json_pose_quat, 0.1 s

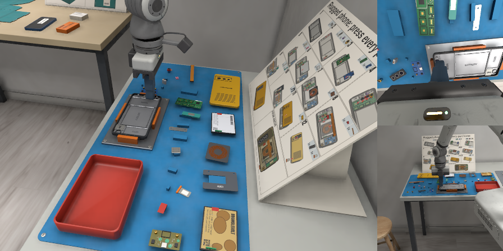R 525 266 35, -1 -1 -100, -31 -95 1, 0. Camera 502 -311 407, 17 75 -64, 98 -18 5
{"arm": {"position": [0.525, 0.266, 0.035], "rotation": [0.003, 0.988, -0.157, -0.002], "gripper": 0.000}}

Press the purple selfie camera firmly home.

{"arm": {"position": [0.525, 0.266, 0.032]}}
